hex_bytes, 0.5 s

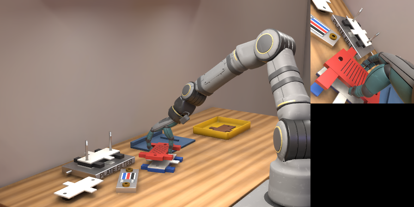R 16 484 1482, 0 100 0, -95 0 31, 50, tips 12 8 105, 18 70 105, 3 71 105. Base. Camera 1337, 0 22 98, 100 0 0

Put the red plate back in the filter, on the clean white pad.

A2FC295418078029A18F880E806800800800800800800800800800800
